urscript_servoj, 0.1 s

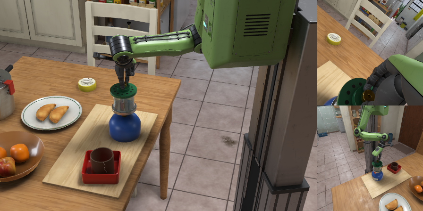R joints -12 35 110 -108 110, 311 -426 244, 2 1 -100, -27 -96 -1, 16, tips 15 32 124, 24 63 125, 6 62 124, -10 43 56. Torso joints 939. Base. Camera 395 953 1086, -13 -82 -56, -99 15 1
servoj([-0.2134, 0.6080, 1.9167, -1.8928, 1.9239])
rq_move(212)
set_thumb([0.015, 0.032, 0.124])
set_index([0.024, 0.063, 0.125])
set_middle([0.006, 0.062, 0.124])
set_ring([-0.010, 0.043, 0.056])
set_torso([0.939])
set_base([0.000, 0.000, 0.0000])

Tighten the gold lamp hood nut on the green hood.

servoj([-0.2116, 0.6038, 1.8989, -1.8813, 1.9213])
rq_move(252)
set_thumb([0.021, 0.063, 0.111])
set_index([0.021, 0.047, 0.120])
set_middle([0.006, 0.047, 0.118])
set_ring([-0.011, 0.044, 0.055])
set_base([0.000, 0.000, 0.0003])
